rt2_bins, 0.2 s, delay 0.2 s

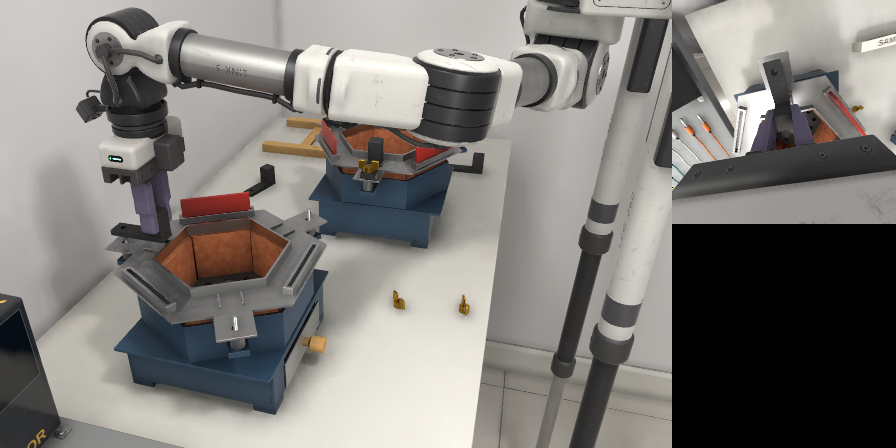R 727 368 977, 0 0 -100, 0 -100 0, 21. Base. Camera 306 975 1369, 25 -83 -50, -96 -28 0

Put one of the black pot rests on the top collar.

0 128 128 124 128 128 128 255 128 128 128
